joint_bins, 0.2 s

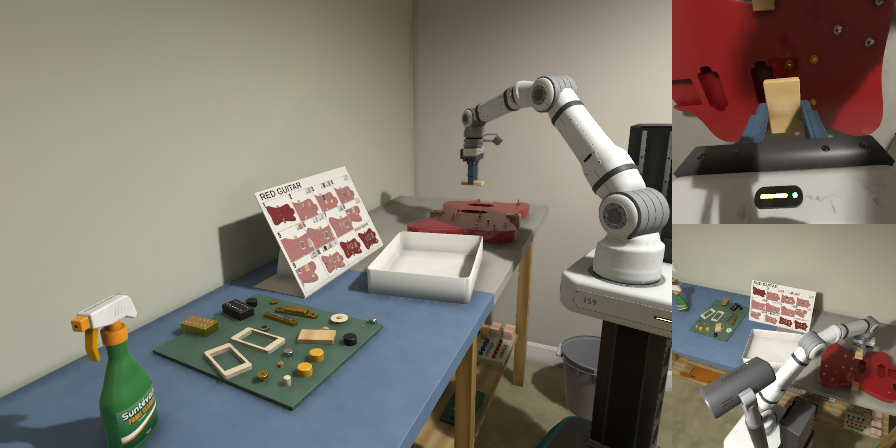R joints 115 39 68 0 73 -40, -216 -585 181, 1 0 -100, 97 25 1, 41. Torso joints 513. Base. Camera 1315 281 501, -66 -70 -26, -72 70 -5

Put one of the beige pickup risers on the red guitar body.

133 145 118 128 122 123 87 128 128 128 128
